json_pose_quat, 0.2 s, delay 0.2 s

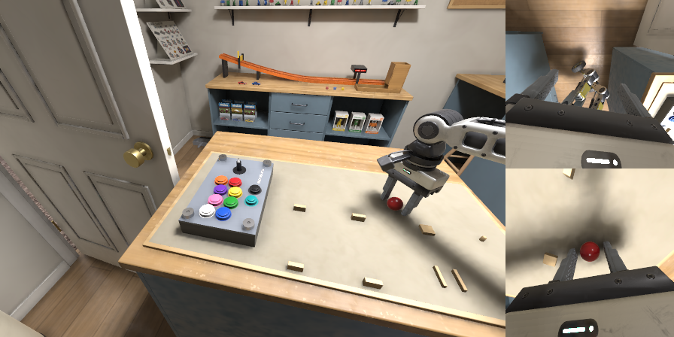R 363 -502 28, 0 0 -100, 100 6 0, 50. L 250 359 195, 0 0 -100, 71 -70 0, 110. Base. Camera 122 -29 418, 76 -27 -59, -34 -94 0
{"right": {"position": [0.363, -0.502, 0.028], "rotation": [0.000, -0.684, -0.729, 0.002], "gripper": 0.050}, "left": {"position": [0.250, 0.359, 0.195], "rotation": [0.000, 0.922, 0.387, 0.001], "gripper": 0.110}, "base": [0.000, 0.000, 0.000]}

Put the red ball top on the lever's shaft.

{"right": {"position": [0.363, -0.501, 0.025], "rotation": [-0.001, -0.684, -0.729, 0.001]}, "left": {"position": [0.250, 0.359, 0.194]}}
